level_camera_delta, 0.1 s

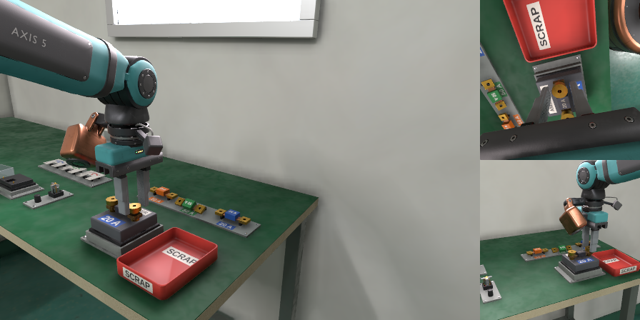R -190 271 551, 0 100 0, -55 0 -83, 34. Camera 359, 1 31 95, 100 -4 0

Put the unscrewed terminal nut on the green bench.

R500500500500566500500
